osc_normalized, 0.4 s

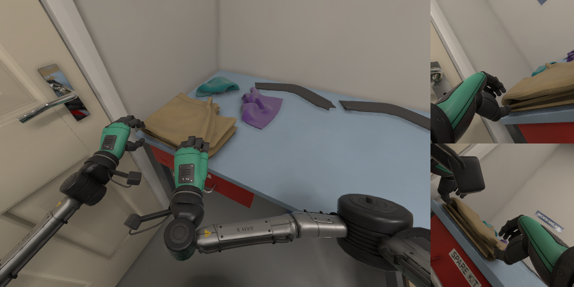R 471 101 871, 79 -3 -61, 61 14 78, 31, tips 15 24 124, 21 70 125, 4 70 125, -13 70 122, -28 72 109. L 553 286 871, 80 -7 -60, -60 -4 -80, 31, tips 15 -24 124, 21 -70 125, 4 -69 125, -12 -69 121, -27 -72 109. Base. Head 5 33. Camera 182 8 1218, 70 7 -71, 8 -100 -2

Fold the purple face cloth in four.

[-0.040, -0.001, 0.000, 0.000, 0.000, 0.000, 0.36, 0.000, 0.000, 0.000, 0.000, 0.000, 0.000, 0.000, 0.000, 0.000, 0.000, 0.000, 0.000, 0.000, 0.000, 0.000, -0.037, 0.000, 0.001, 0.000, 0.000, 0.000, 0.37, 0.000, 0.000, 0.000, 0.000, 0.000, 0.000, 0.000, 0.000, 0.000, 0.000, 0.000, 0.000, 0.000, 0.000, 0.000, 0.000, 0.000, 0.000, 0.000, 0.000]
